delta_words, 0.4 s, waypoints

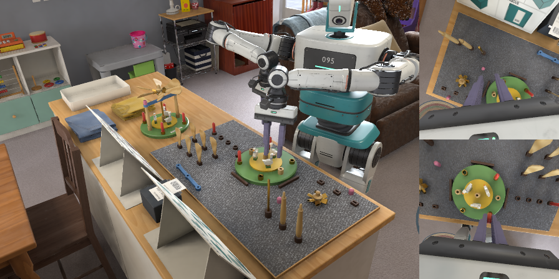R 178 708 1270, -1 100 1, -55 -1 83, 12. L 163 682 1010, -7 99 -13, -90 0 44, 34. Base. Camera 889, -4 52 85, 100 7 0

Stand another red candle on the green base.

R right 78 down 50 near 70 tipaway 0 close 12 L right 17 near 112 tipnear 4 tipleft 2 B500500500
